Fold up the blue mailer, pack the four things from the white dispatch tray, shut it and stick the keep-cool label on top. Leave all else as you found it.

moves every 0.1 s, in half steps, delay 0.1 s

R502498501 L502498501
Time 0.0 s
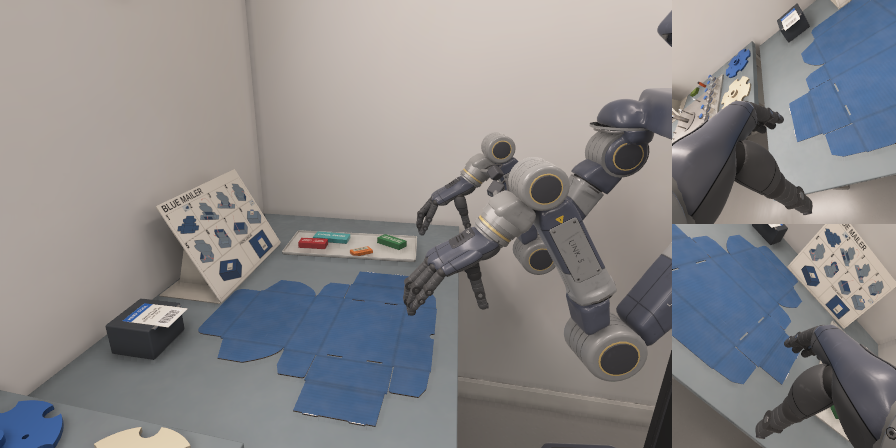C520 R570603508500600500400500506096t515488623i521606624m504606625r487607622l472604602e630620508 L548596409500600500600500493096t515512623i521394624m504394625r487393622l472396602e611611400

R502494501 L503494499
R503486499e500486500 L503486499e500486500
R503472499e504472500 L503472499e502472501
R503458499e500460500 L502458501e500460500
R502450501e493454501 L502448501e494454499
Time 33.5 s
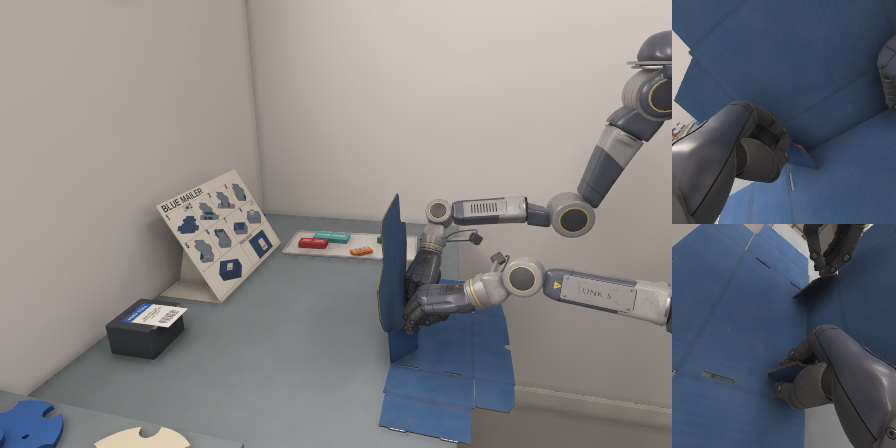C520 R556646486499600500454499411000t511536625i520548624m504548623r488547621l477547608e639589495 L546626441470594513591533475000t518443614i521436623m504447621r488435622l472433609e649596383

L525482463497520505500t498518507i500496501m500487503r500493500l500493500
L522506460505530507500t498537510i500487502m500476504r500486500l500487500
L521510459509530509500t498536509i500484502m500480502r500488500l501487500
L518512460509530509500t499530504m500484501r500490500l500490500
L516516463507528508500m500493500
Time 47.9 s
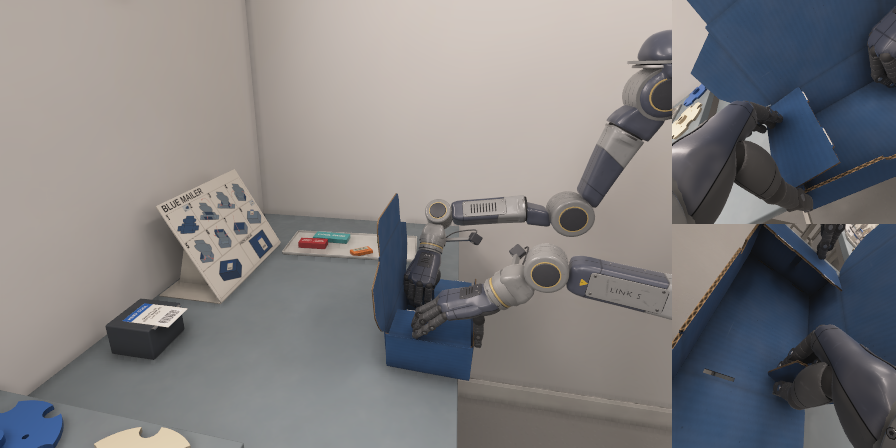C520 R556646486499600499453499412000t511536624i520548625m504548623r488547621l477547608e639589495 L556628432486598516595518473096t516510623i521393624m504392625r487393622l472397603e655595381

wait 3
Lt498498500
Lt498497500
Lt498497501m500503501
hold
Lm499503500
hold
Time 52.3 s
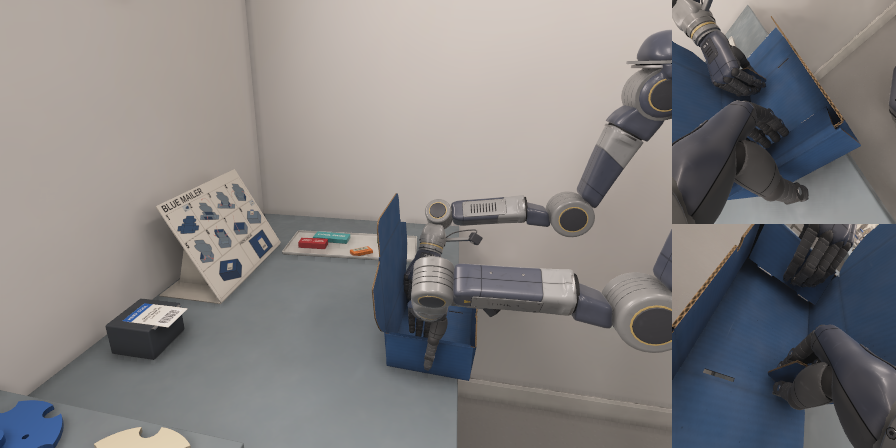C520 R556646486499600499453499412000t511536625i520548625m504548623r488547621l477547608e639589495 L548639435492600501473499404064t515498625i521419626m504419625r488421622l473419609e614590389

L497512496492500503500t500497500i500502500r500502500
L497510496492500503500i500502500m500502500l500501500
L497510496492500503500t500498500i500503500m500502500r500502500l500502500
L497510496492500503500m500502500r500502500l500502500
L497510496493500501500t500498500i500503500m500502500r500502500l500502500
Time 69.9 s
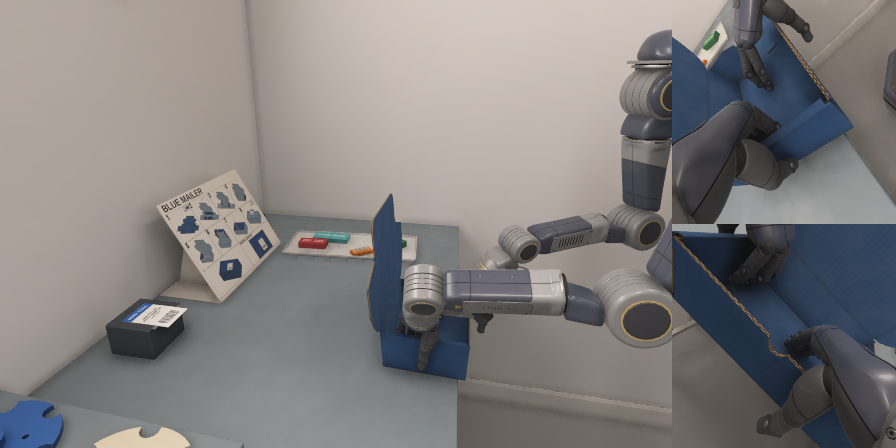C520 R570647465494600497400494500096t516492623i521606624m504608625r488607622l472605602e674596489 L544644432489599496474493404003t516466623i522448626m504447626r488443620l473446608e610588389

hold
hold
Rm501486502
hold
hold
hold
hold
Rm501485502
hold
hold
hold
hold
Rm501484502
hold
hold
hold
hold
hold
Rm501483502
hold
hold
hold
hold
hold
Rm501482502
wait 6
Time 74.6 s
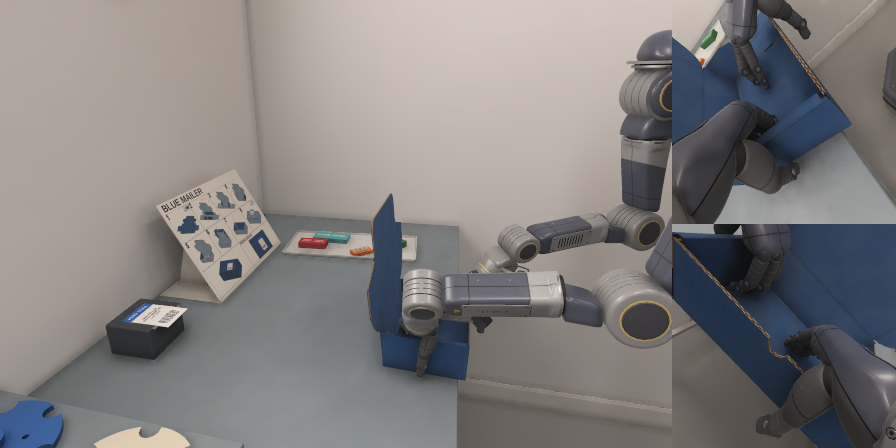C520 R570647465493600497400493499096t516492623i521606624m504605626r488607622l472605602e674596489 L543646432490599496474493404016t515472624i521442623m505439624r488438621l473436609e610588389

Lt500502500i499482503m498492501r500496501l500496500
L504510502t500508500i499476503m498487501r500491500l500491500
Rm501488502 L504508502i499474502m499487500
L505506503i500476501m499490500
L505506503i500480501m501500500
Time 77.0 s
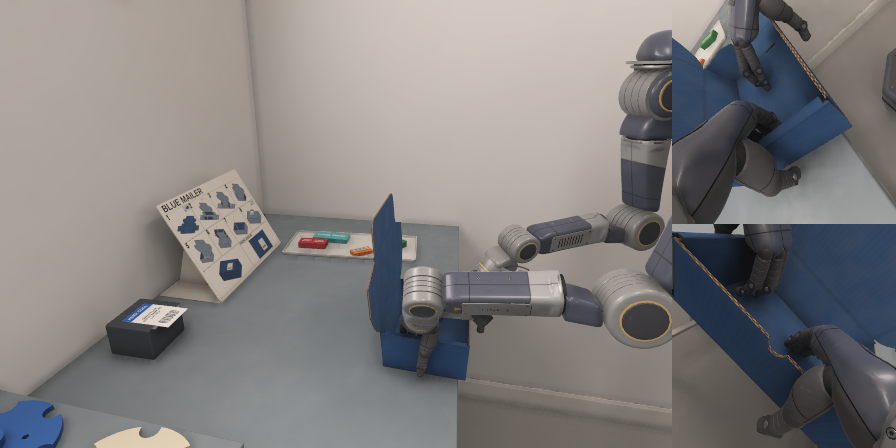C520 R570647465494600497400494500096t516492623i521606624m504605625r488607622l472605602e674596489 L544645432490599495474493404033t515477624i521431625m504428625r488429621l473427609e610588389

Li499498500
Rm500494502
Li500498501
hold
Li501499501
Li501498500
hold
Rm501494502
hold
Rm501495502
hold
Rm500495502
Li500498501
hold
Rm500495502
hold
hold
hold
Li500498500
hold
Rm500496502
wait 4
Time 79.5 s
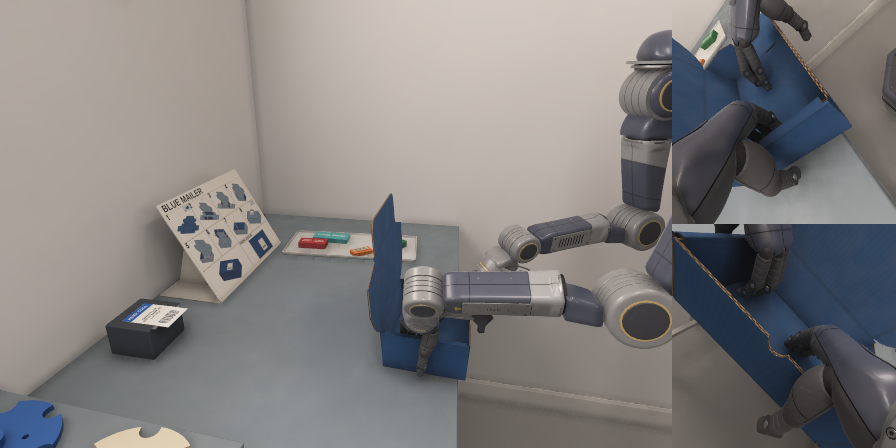C520 R570647465494600497400494500096t516492623i521606624m504606625r488607622l472605602e674596489 L544645432490599496474493404034t515477624i521429625m504428625r488429621l473427609e610588389

hold
L500466500t500502500i500496500m500499500r500498500l500498500
Rm501496501 L499430497500498500500t500505500i500493500m500496500r500495500l500495500
L499416497t500506500i500494500m500494500r500493500l500493500
L498420495t500505500i500497500
L494436472
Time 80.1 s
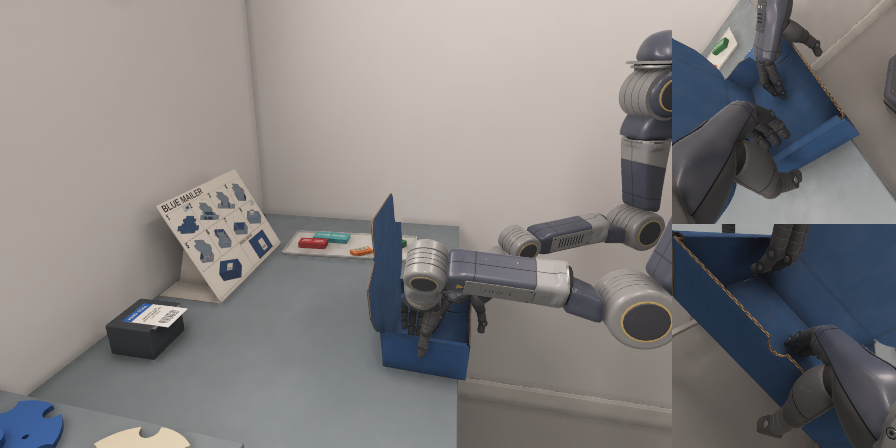C520 R570647465494600497400494500096t516492623i521606624m504607625r488607622l472605602e674596489 L544628431490599496475493404045t515483624i521422625m504423625r488422621l473420609e610588389

L492458453
Rm500495502 L495480466
hold
hold
Rm500495503
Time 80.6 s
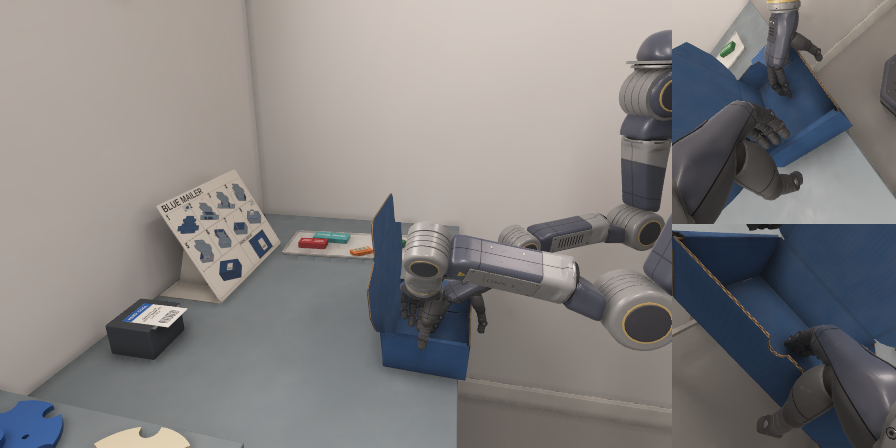C520 R570647465494600497400494500096t516492623i521606624m504607625r488607622l472605602e674596489 L542623425490599496475493404046t515484624i521422625m504422625r488422621l473420609e608587387

hold
hold
L500500500
Rt500500501 L503500499
hold
L500500500
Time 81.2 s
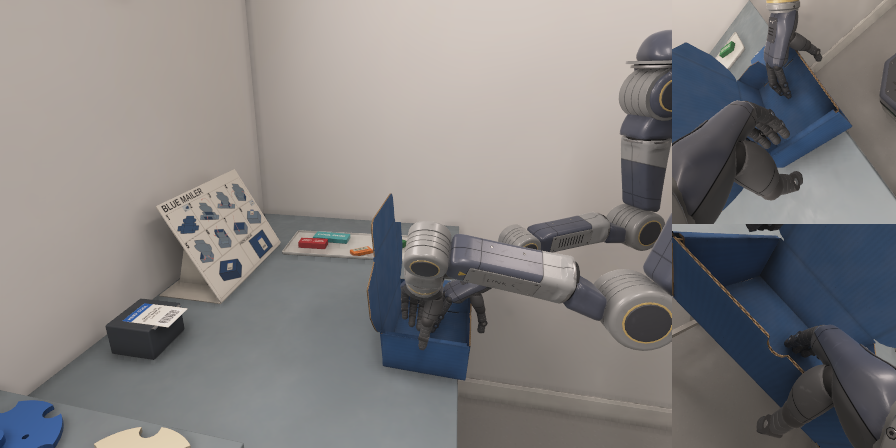C520 R570647465494600497400494500096t516492623i521606624m504606625r488607622l472605602e674596489 L543623425490599495475493404046t515484624i521422625m504422625r488422621l473420609e608587387

hold
R508522502
hold
hold
hold
Rm501495501
hold
hold
hold
hold
hold
hold
hold
Rm500494503
hold
hold
hold
hold
hold
hold
Rm501495502
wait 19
Rm500495501
hold
hold
hold
hold
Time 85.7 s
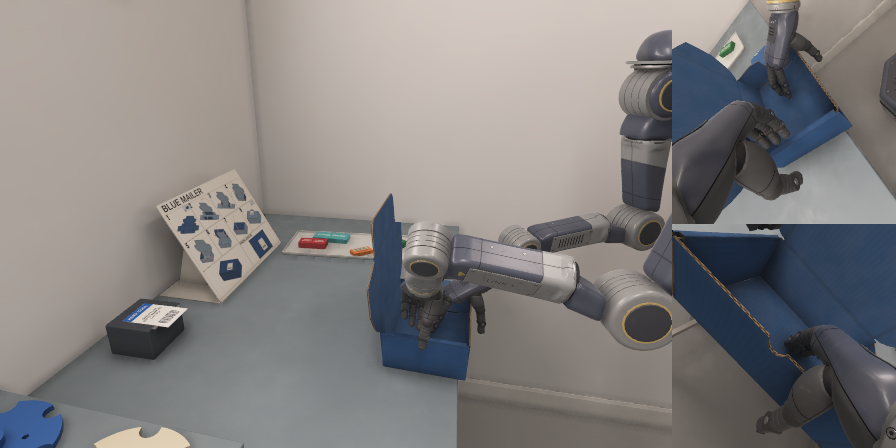C520 R570647465494600497400494500096t516492624i521606624m504607625r488607622l472605602e674596489 L543623425490599495475493404046t515484624i521422625m504422625r488422621l473420609e608587387

Rm500494503
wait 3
L500510500
Rm501494502 L501520503
L501522503
L502518501
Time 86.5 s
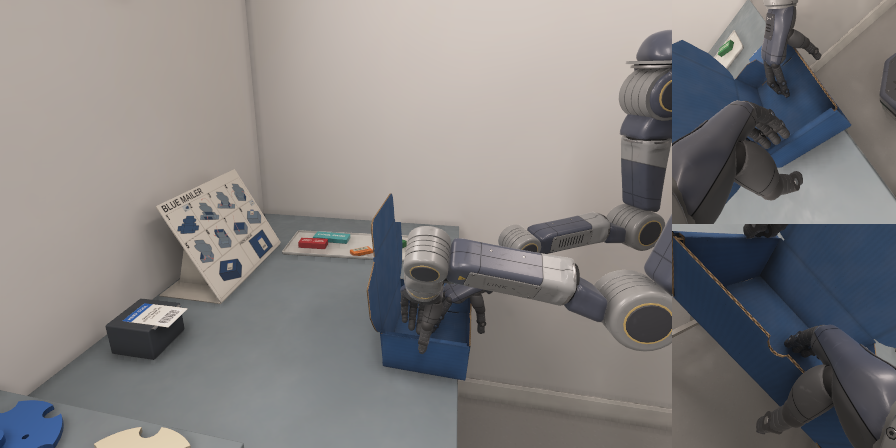C520 R570647465493600497400493500096t516492624i521606624m504606625r488607622l472605602e675596489 L543626425490599495474493404046t515484624i521422625m504422625r488422621l473420609e609587387

L500510500
hold
Lm500499501
hold
Lm500499502
Lm500498502
hold
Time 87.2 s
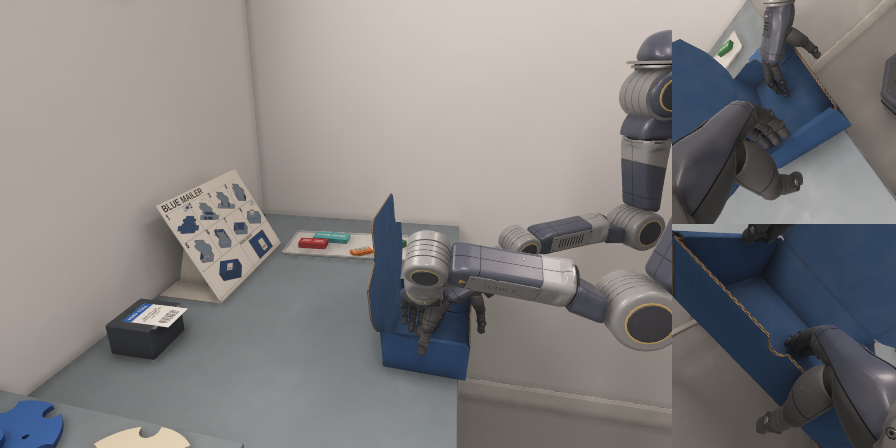C520 R570647465494600497400494500096t516492624i521606624m504607625r488607622l472605602e674596489 L543626425490599496474494404046t515484624i521422625m504423625r488422621l473420609e609588387

hold
Li500501500
hold
hold
Rm500493502 Lm500497502
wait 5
Lm499496501
hold
hold
L501504498
L501498498
L499498497m500499501
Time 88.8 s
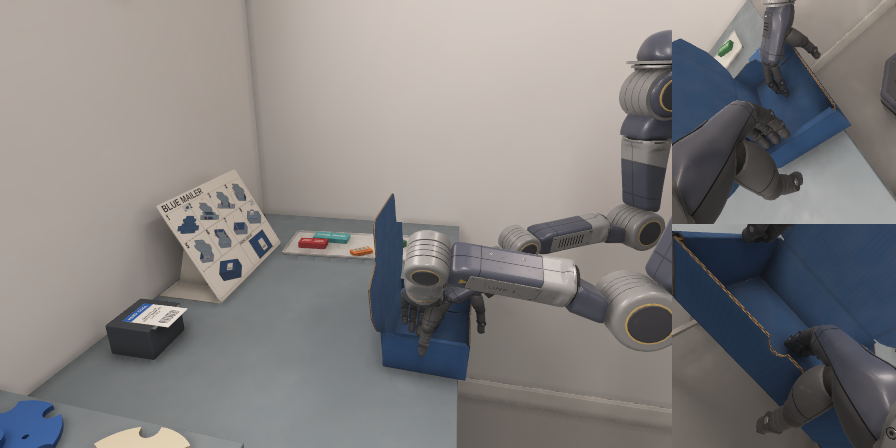C520 R570647465494600497400494500096t516492624i521606624m504606625r488607622l472605602e674596489 L543626425490599496474494404048t515484624i521422625m503419626r488422621l473420609e609588387

Rm500493503 L497498496m501502499
L499506497m501503499
L501512498
L501512498
Rm500493502 Li499502500m500502500
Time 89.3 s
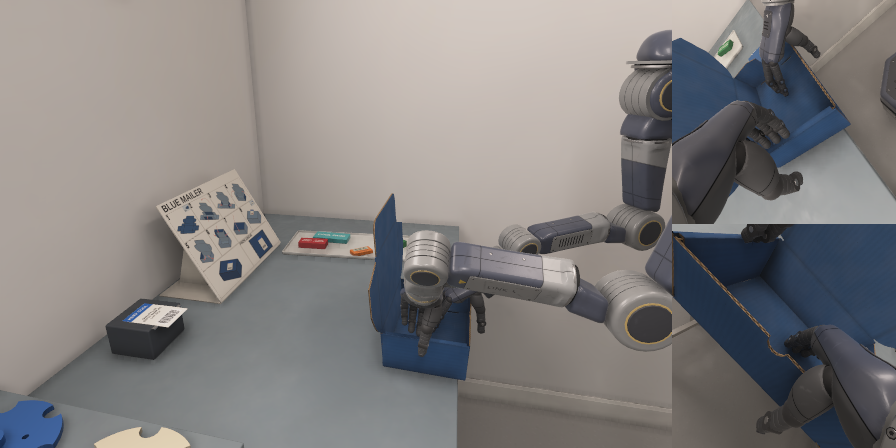C520 R570647465493600497400493500096t516492624i521606624m504607626r488607622l472605602e674596489 L543626425490599496475494404048t515484624i521422625m504421625r488422621l473420609e609588387

L499510497m500502500
Li500502500
Lm500503500
hold
hold
Li500502500m500503500
hold
hold
Rm500494501 Li500502500m500504500
hold
hold
Rm500493502
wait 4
Lm500504499
hold
Rm500492503 Lm499505499
Li501502501
hold
Lm500505500
hold
hold
hold
Li499503499
hold
hold
hold
Li500503500m501505500
hold
hold
hold
Lm500505499
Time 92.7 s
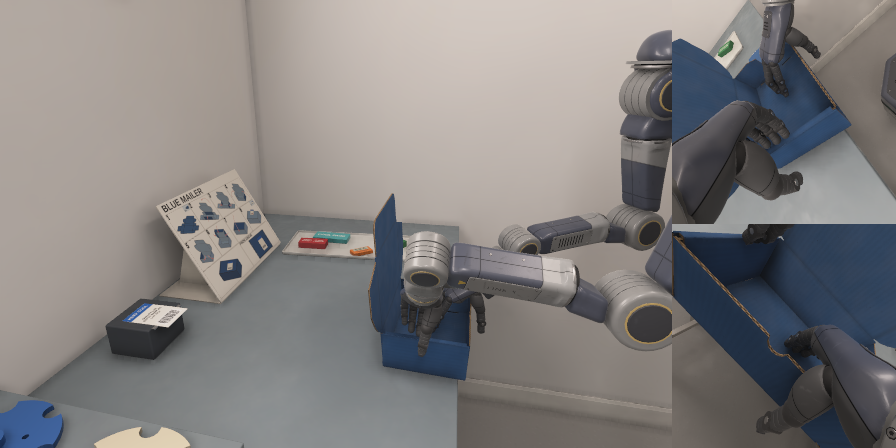C520 R570647465494600497400493499096t516492624i521606624m504606625r488607622l472605602e674596489 L543626425490599497474494404047t515484624i521422625m504422625r488422621l473420609e609588387

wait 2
L500514491
L499520488
L501524485
Rt499500500 L502528483
L501528485i500505499
Rm499491502 Lm501506501
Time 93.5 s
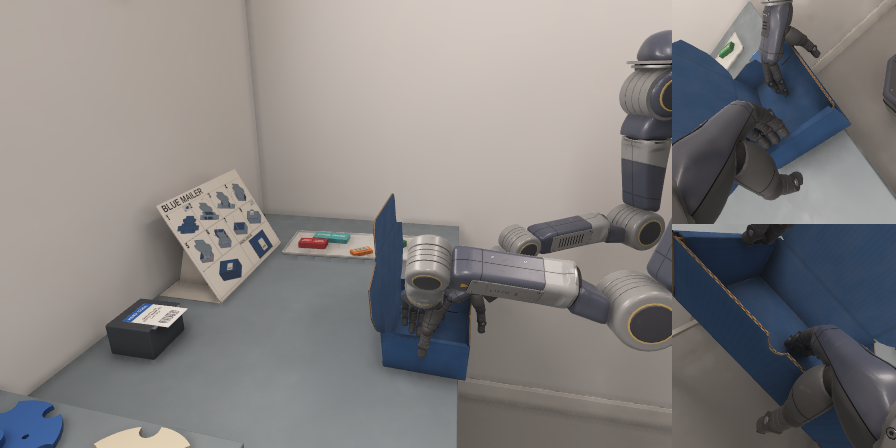C520 R570647465494600496400494499096t515492624i521606624m505607625r488607622l472605602e674596489 L543627425489599498474496404048t515484624i521421625m503421624r488422621l473420609e610588387

hold
Li500506500
Lm501506502
Rt501501500m499491502 Li500507500
Lm501507502
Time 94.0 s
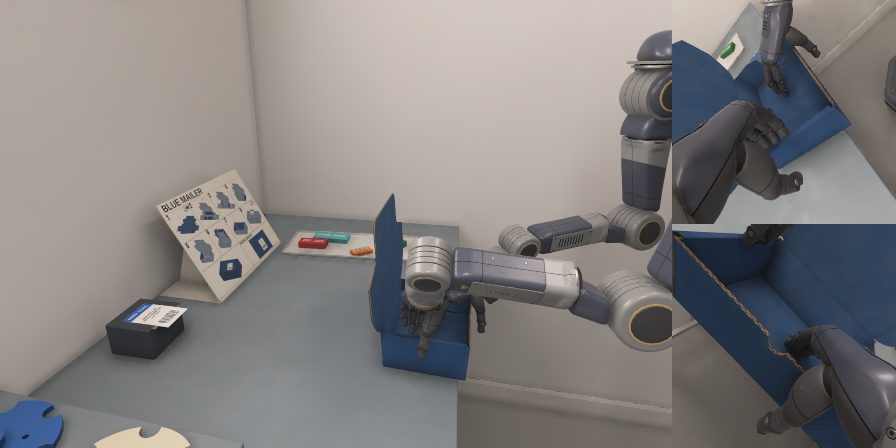C520 R570647465493600496400493499096t515492624i521606624m504607625r488607622l472605602e674596489 L543627425489599499474496403048t515484624i521421625m504421624r488422621l473420609e610588387

L500530482
L499536479
L499542475i500508500
Rt500498500m498490502 L498546472
Rt499496500 L500546473i500509500m502508502
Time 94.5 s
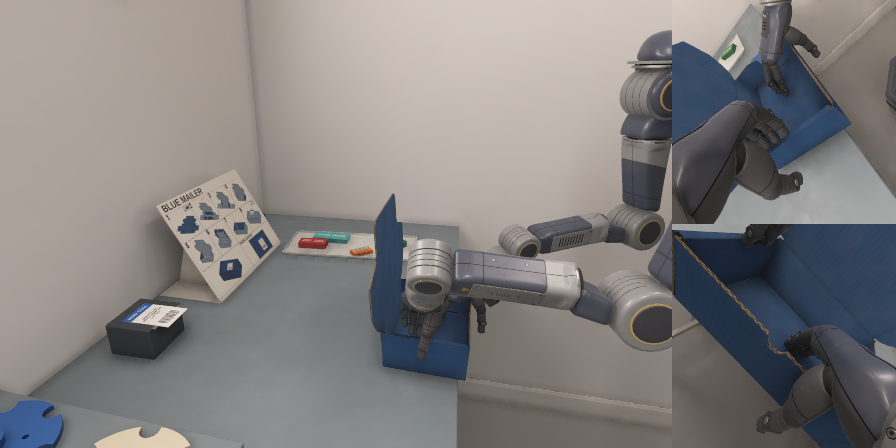C520 R570647465494600496400494499096t516492624i521606624m505608625r488607622l472605602e674596489 L543628425488599501474498404049t515484624i521419626m504420624r488422621l473420609e610588386

Rt499496500 L499546475i500511500m502509503
Rt500497500m498488502 L499546475m502510503
Rt500499500 Li500512499
Rm498487502 Li500514499m502511503
Lm502512503
L500546478i500515498
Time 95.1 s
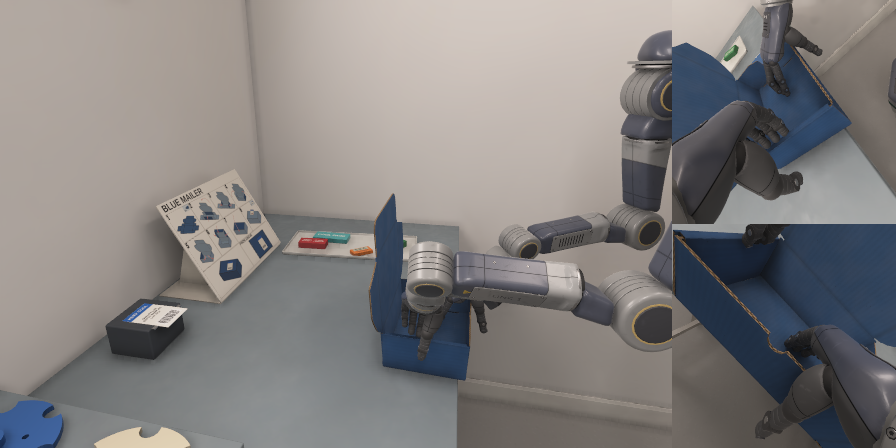C520 R570647465494600496400494499096t515488623i521606624m504608625r488607622l472605602e674596489 L542628424488599502474499404050t515484624i521419626m504420625r488422621l473420609e610588386

Rm498486502 L501528485i500515498m501513502
L501504494t500504500i500511498m501508503r500496500l500496500
L500480496t500508500i500505499m501502502r500492500l500493500
L499456493490496497500i500500499m501499500
L498448490497480496500i500495501l500496500
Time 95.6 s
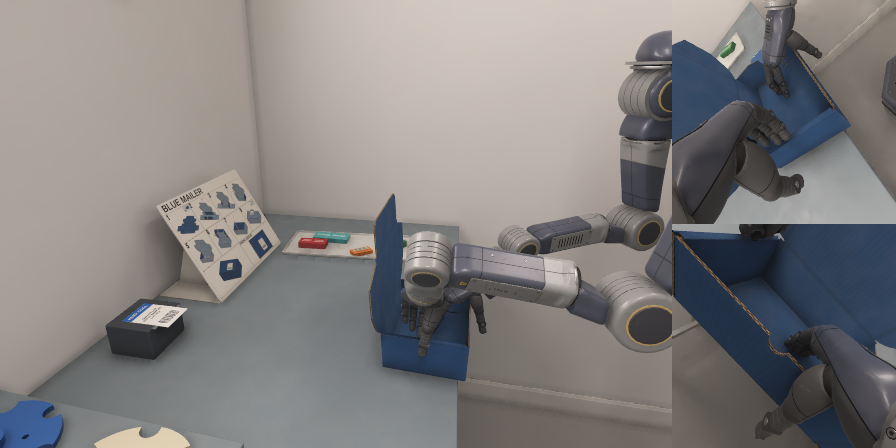C520 R569647464493600496400493499096t515487623i521606624m503605625r488607622l472605602e674596489 L542622423490599496476494403050t515490624i521426625m505423628r488415621l473413609e609588387

Rm499489503 L501462485503462490500i500490501m499493498l500499500
L504474479504452487500i500490501m499493498
L502478479505448485500m499494498
Rt500501500 L498480477507448486500
Rm500489503 L494480477506448487500
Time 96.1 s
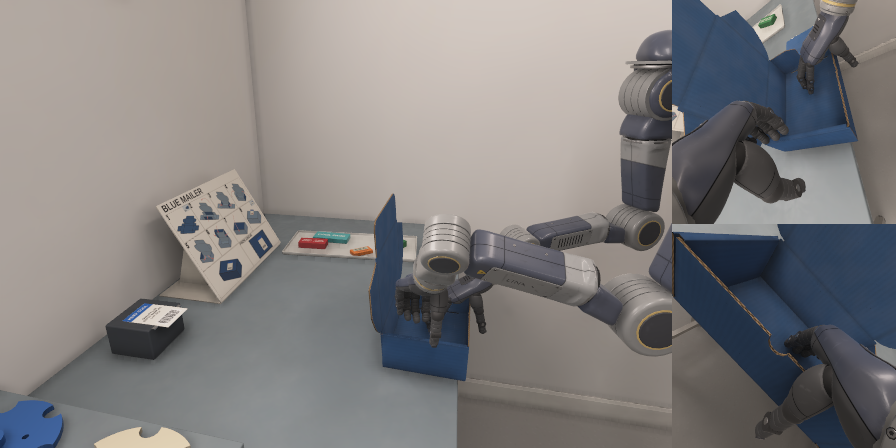C520 R570647465494600496400494499096t515488623i521606624m503606625r488607622l472605602e674596489 L543614418503600500519499402062t515492624i521415626m504415626r488414621l473412609e613589387

L482482478506448487500
L469484478507450486500
L449484477507450486500
Rm499490502 L436486477507450486500
L431488477507450486500
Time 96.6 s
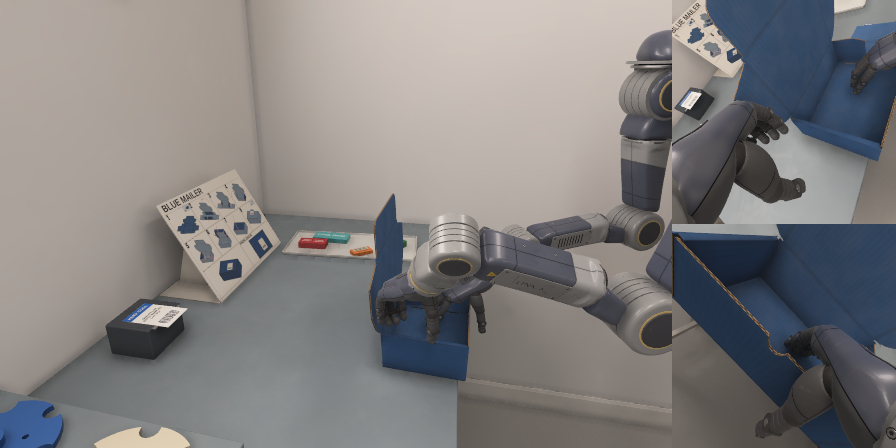C520 R570647465494600496400494499096t515488623i521606624m504605626r488607622l472605602e674596489 L532609412515598511563499422062t515492624i521415626m504415625r488414621l473412609e609587387

Rm499491502 L433488478507450486500
L456490485504466491500
L485496495
Rt500499500m499492502
L503500504500500500500
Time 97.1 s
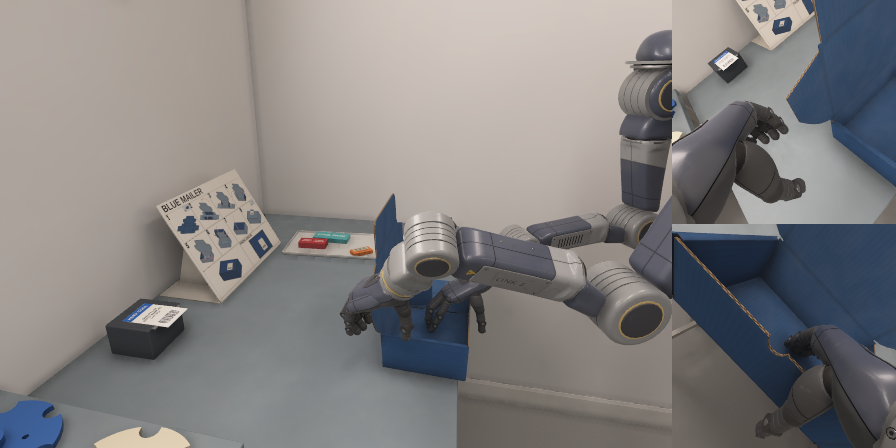C520 R570647465493600496400493499096t515488623i521606624m504605626r488607622l472605602e674596489 L522608409518596519580497440062t515492624i521415626m504415625r488414621l473412609e603584387

Rm499492502
Rt500501500m499492502
hold
L501502503
Rm499493502 L493518523
L486538551
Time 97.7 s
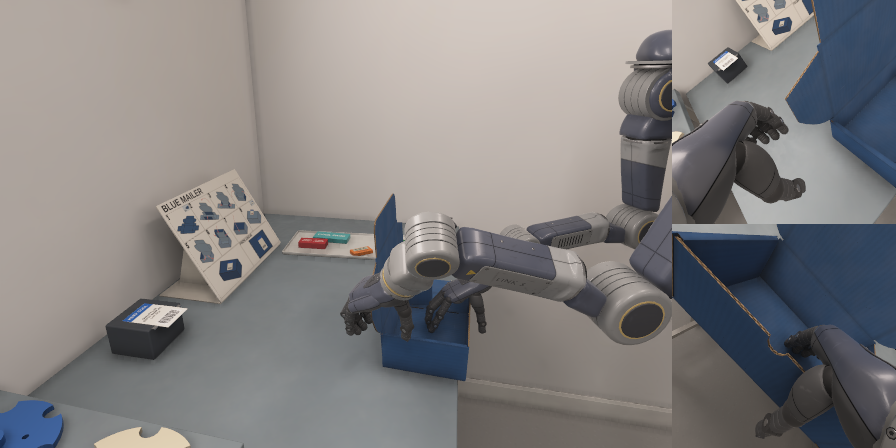C520 R570647465494600496400494499096t515488623i521606624m504606625r488607622l472605602e674596489 L522609411518596519580497440062t515492624i521415626m504415625r488414621l473412609e603584388

L508532551499506506500
L542516532498510513500
Rm499494502 L566504515505510521500
L576500509513510527500
L570500517519510534500
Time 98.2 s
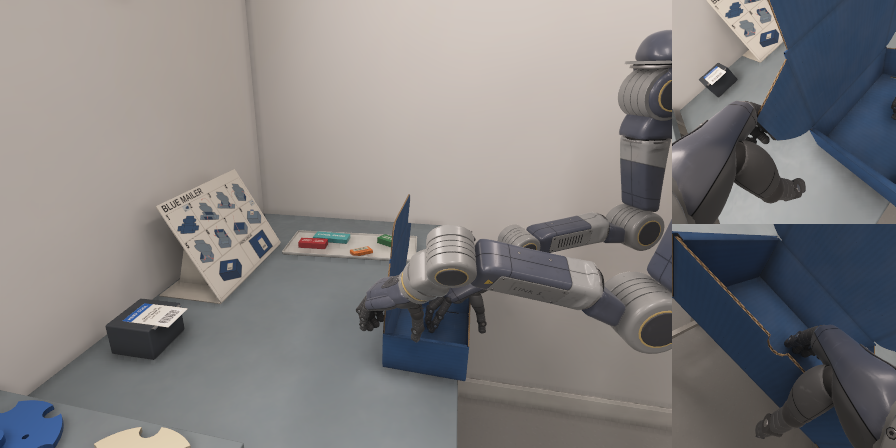C520 R570647465494600496400494499096t515488623i521606624m504606625r488607622l472605602e674596489 L532614419505597522575511435063t515492624i521413626m504415625r488414621l473412609e619592389

Rm499494502 L557502533521508539500i500502500
L546504550516498539500i501503500
L539502560511488537500i502504500
Rm500495502 L517498529504498513500
Rm500496502 L492498480498516481500
